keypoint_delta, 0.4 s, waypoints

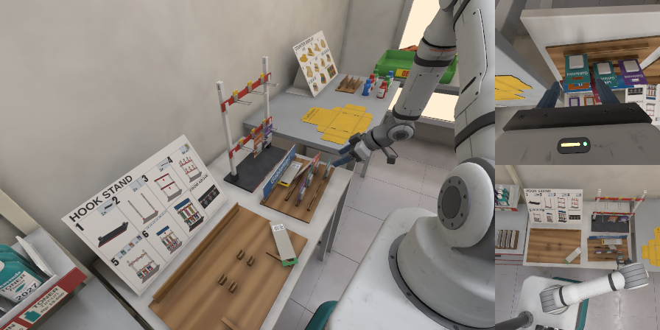R 297 565 683, -57 75 34, -52 0 -85, 70. Base. Camera 1415, -5 64 76, 100 8 0

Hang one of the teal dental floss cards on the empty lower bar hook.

R498512501501501499501501499 B500500500
